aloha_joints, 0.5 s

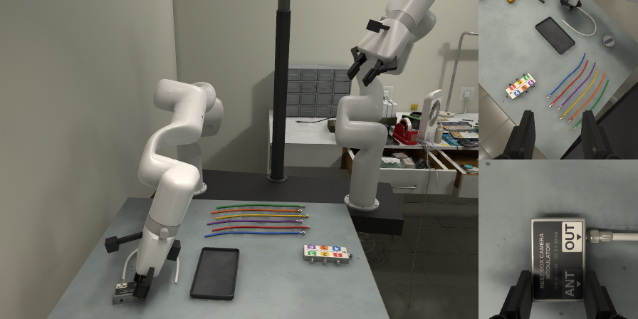R joints 25 48 -18 73 -9 58 86, 732 -247 40, 13 -34 -93, -93 -37 0, 44. L joints 2 -50 -6 121 30 81 -34, 343 244 472, 43 -54 -72, -61 -77 21, 40. Camera 1442 110 665, -91 -16 -38, -17 98 0
[0.043, -0.874, -0.108, 2.117, 0.520, 1.417, -0.585, 0.45, 0.441, 0.837, -0.320, 1.275, -0.161, 1.007, 1.501, 0.50]

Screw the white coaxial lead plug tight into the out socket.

[0.043, -0.874, -0.108, 2.117, 0.520, 1.417, -0.585, 0.45, 0.441, 0.834, -0.318, 1.273, -0.160, 1.012, 1.499, 0.85]
